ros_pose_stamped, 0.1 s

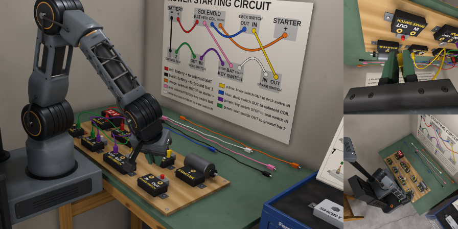R 241 -291 992, 42 24 -88, -50 86 -1, 12. Base. Camera -314 -972 1448, 62 70 -35, 76 -65 4
pose: {position: {x: 0.2410, y: -0.2907, z: 0.9925}, orientation: {x: -0.253, y: 0.935, z: 0.061, w: 0.241}}
gripper: {position: 0.0119}
base: {forward: 0.0000, left: 0.0000, turn_left: 0.000}

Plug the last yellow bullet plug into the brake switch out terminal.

pose: {position: {x: 0.2459, y: -0.2878, z: 0.9799}, orientation: {x: -0.253, y: 0.935, z: 0.062, w: 0.241}}
gripper: {position: 0.0000}
